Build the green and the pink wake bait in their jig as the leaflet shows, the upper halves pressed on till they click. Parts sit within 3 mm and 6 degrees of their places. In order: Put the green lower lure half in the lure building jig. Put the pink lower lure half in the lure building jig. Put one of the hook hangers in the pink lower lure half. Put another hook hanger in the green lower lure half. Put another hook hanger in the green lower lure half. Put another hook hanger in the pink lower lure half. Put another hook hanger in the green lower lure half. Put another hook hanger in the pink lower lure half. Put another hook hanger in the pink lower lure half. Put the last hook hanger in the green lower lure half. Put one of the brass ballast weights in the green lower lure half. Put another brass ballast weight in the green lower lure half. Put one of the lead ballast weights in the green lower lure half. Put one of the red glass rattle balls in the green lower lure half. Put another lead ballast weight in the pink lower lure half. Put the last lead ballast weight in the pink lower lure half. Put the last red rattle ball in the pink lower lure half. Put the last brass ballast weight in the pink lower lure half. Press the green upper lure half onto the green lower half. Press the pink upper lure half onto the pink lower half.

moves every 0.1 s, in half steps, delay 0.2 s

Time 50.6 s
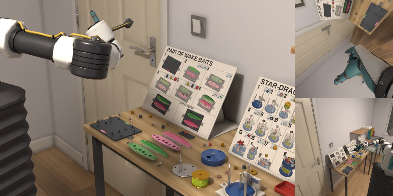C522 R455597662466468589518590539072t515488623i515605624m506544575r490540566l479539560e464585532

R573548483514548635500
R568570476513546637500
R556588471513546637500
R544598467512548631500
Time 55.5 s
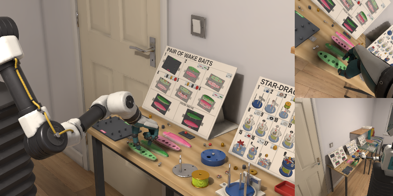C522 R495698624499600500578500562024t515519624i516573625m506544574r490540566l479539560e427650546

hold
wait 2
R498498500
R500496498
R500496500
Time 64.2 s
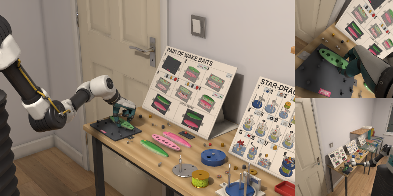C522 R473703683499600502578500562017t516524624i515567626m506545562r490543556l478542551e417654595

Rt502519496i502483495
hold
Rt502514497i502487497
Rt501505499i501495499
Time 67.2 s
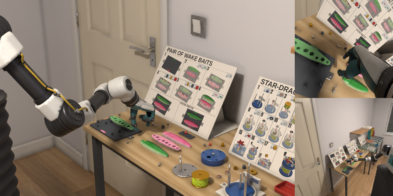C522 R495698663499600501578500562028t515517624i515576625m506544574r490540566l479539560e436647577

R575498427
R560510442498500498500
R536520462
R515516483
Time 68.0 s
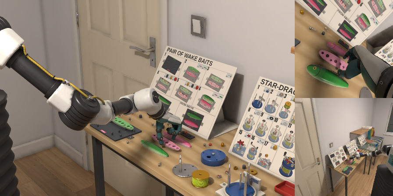C522 R517701642500600500578500562028t515517624i515576625m506544574r490540566l479539560e448635564

R498502502
R496508502
R496512502
R498510500
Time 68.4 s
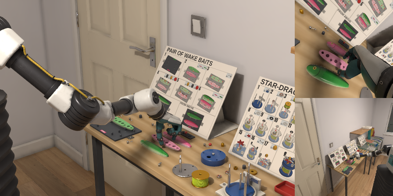C522 R517702642500600500579500562028t515517624i515576625m506544574r490540566l479539560e448635565

R498506500
R498502500
R498500500
hold
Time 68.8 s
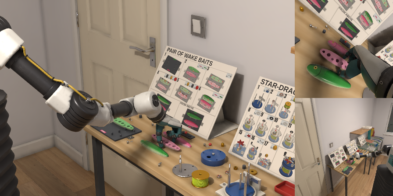C522 R517704642500600500578500562028t515517624i515576625m506544574r490540566l479539560e447637566

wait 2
Rt500506500i500496500
hold
Rt500506500i500496500
Rt500504500i500496500
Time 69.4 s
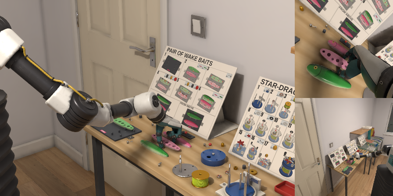C522 R517705642500600500579500562026t515518624i515575625m506544574r490540566l479539560e447637567

Rt500504500
Rt500502500i500499500
Rt501508498i501493499m500500499r500500498l500500498
Rt501514496i501486497m500500497r500500497
R498492500t501516496i502484496l501500497
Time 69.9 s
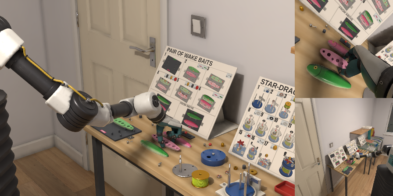C522 R517705642500600500578500562019t515524625i515572625m506544574r490540566l479539560e447637567

R498482500t501516496i502483496m500500497r500500497
R488466505m500500497r500500497l501501497
R471450514m500500497r500500497
R448452527m500500497r500500497l500500498
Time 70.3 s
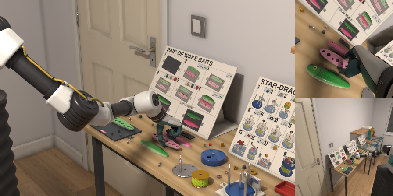C522 R517703642500600500579500562016t515526624i515570625m507544570r490540562l479539557e447637566

R425472539m500500497r500500497l500500498
R409488548
R405496552m500500497r500501498l500501498
R405498552
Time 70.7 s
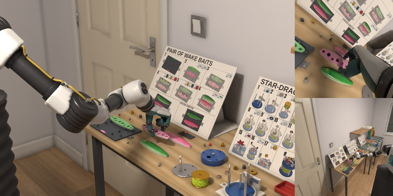C522 R505696649501600500579499562016t515526624i515570625m507544566r491540559l479540553e447636563

R402498554
R407496552m500501498r499501499l500501499
R405496552
R405498550
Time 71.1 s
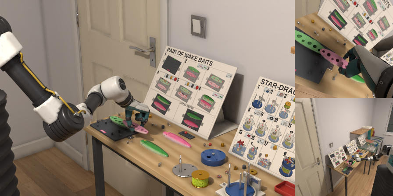C522 R485696659501600500579500562016t515526624i515570625m507544564r491541557l479541552e435647568

R405498550r500501499
R419506543
R442518530
R469522516
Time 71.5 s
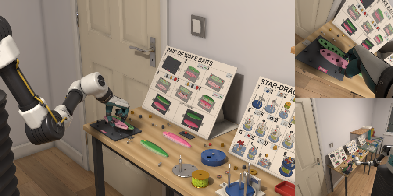C522 R468695669500600500579500562017t515526624i515570625m507545562r490542556l478542551e418657579

hold
hold
hold
hold
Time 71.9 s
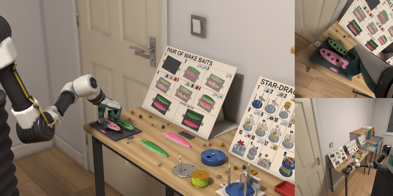C522 R460699673500600500579500562017t515526624i515570625m507545562r490542556l478542551e410659584

R498500498504500502500
R498504496506498504500
R500506496
R500508498502500502500
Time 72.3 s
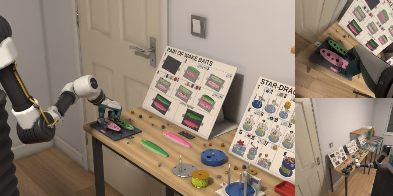C522 R460700673499600502578500562017t515526624i515570625m507545562r490542556l478542551e410659583

R498510500
R498508500
R498506500
R498506500
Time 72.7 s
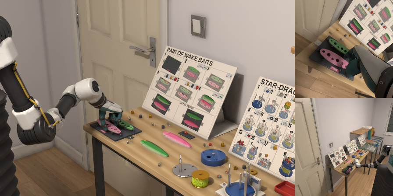C522 R460702673498600503578500562017t515526624i515570625m507545562r490542556l478542551e411659582

R498504500
hold
hold
Rt501508498i501492498
Rt500499500i500499500
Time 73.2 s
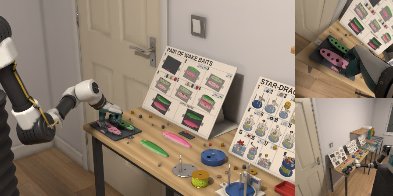C522 R460703673498600503578500562016t515526624i515570625m507545562r490542556l478542551e410659582

Rt500498500i500502500
Rt500496500i500504500
Rt500494500i500506500m500499503r500499502l500499501
Rt500493500i500507500m500499507r500497503l500500503
Rt500493500i500506500m500498507r500499506l500499504
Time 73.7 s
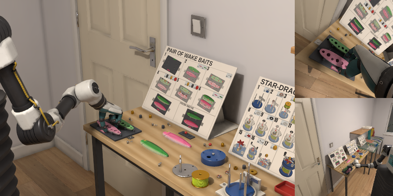C522 R460703673498600503578500562020t515523624i515572625m507545562r490542556l478542551e411659582

Ri500505500m500500506r500499504
R498492500t500498501m500500505r500500503l501498505
R498480500t500501501r500500502l501498503
R498470502t500502500i500498500m500500503r500500502l501499503
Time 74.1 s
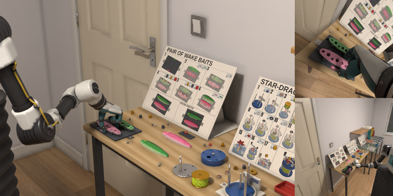C522 R460703673498600503578500562029t515516624i515578625m507543569r490540561l478541555e411659582

R498468500i500497501r500500502
R498476500r500500502
Ri500498500r500500502l500500501
R498494500
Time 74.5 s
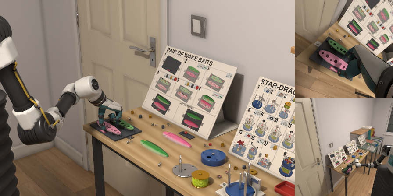C522 R460699673498600503578500562029t515517624i515578625m507543574r490540564l479539559e411659582

hold
hold
Ri500502500
Rt499493501i499509501
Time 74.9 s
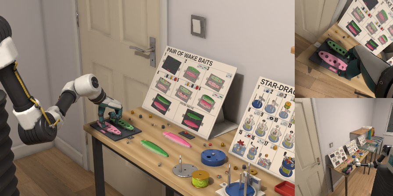C522 R460697673498600503578500562028t515517624i515576625m507543574r490540566l479539560e412659582

Rt499483501i499519501
Rt500475499i500522499
Rt501478498i501519497
hold
hold
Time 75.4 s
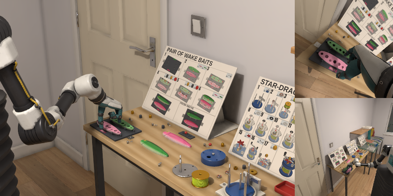C522 R460698673498600503578500562046t514506625i514591627m507543574r490540566l479539560e412659582

hold
hold
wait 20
R488482493t500515501i500483500
R477468485498500498500t500516501i500482498
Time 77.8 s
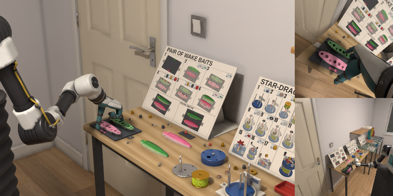C522 R460698673498600503578500562071t515488623i515605624m507543574r490540566l479539560e412659582

R460472471496500498500t500513498i500484493
R446486461496500498500t500509493i501487484
R450498463496500498500t501511485i501489486
R464500474t500510485i501490491
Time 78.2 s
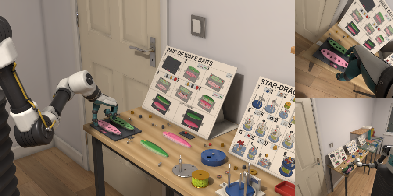C522 R455693668499600501578500562044t515505623i515585619m507543574r490540566l479539560e409660579

R481500487t501511489i501491498
Rt500511495i501488500
Rt501510498i501489500
Rt501509500i501495500
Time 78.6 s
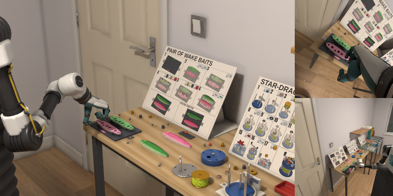C522 R448694663500600500578500562023t517518607i517570608m507543574r490540566l479539560e402661574

Rt501506500i500497500
Rt500507500 B500499501
Rt499496499i500497499m500500499 B500494503
Rt500498500i500499500m499500500 B500487506
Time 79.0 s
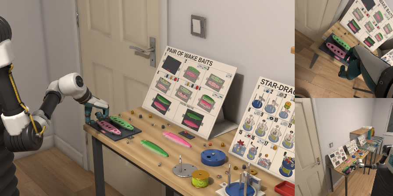C522 R449694663500600500578500562008t518529607i518562608m507543574r490540566l479539560e402661574

Rt500499500i500499500 B500479509
Rt501505499i501497499m500500499r500501499l500500499 B500473512
Rt500504500i500501500m500501500r500501500l501500500 B500466514
Rt500503499i500498499l500500499 B500461517
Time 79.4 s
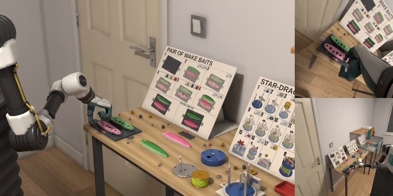C522 R453693664500600500577500564008t517529606i518561608m506543574r490540566l479539560e407661574

Rt500501501i499502501m500500501r500500501l500500501 B500456519
B500453521
B500450522
B500448523
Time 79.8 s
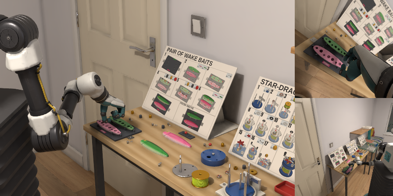C522 R465694666500600500574500568004t517533606i518560608m506544574r490541566l479539560e423661574

Rl500500499 B501449522
B501449522
B500450522
B500454521
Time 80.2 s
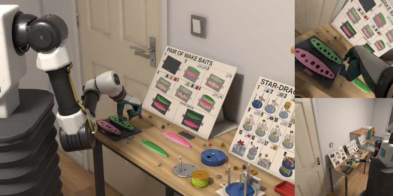C522 R481694669500600500569500572005t517533607i518561608m506543574r490540566l478539560e444661575

B500458518
B500462516
B500468514
B500475512
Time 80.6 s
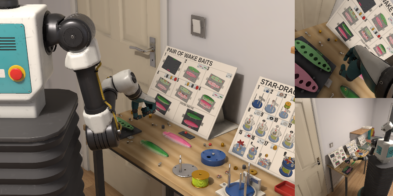C522 R494694673500600500565500576005t517532607i518561608m506543574r490540566l478539559e463661577

B500481508
B500489505
hold
hold
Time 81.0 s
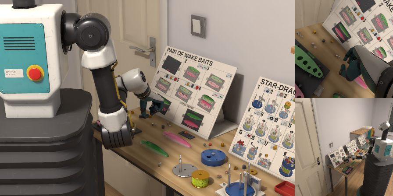C522 R501694676500600500562500578005t517532607i518561608m506543574r490540566l478539559e474661578

hold
hold
hold
hold
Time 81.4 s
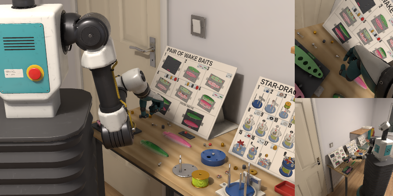C522 R500693676500600500562500578005t517532607i518561608m506543574r490540566l478539559e475661579

hold
hold
hold
R521502483498502498500
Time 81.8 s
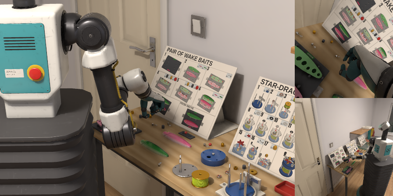C522 R501694676500600500562500578005t517532607i518561608m506543574r490540566l478539559e476661579

R546506463496504496500
R569510446496504494500
R578512441496506494500
R582512437494506494500
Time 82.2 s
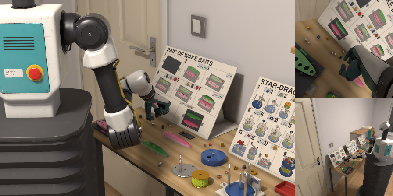C522 R507695671502600498563500577005t517532607i518561608m506543574r490540566l478539559e481660575

R582512435494506494500
R582512435492506494500
R584514435493506492500
R584512439495506492500
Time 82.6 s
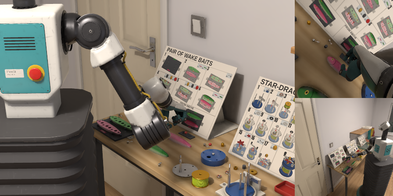C522 R525698657506600495567500575005t517532607i518561608m506543574r490540566l478539559e501651562

R586514439494506494500
R587512451494506494500
R594512466494506494500
R599508494
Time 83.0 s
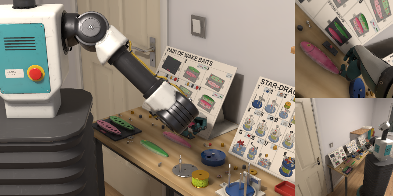C522 R544701644510599490570500572005t517532607i518561608m506543574r490540566l478539559e520634554

R599504520498502498500
R596502542
R593502554
R590500560
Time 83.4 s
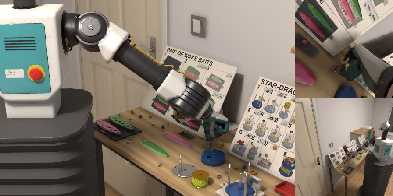C522 R565704644512598487572500570005t517532607i518561608m506543574r490540566l478539559e528625557

R586500560500498500500
R569500550500496500500
R550500539
R525498522
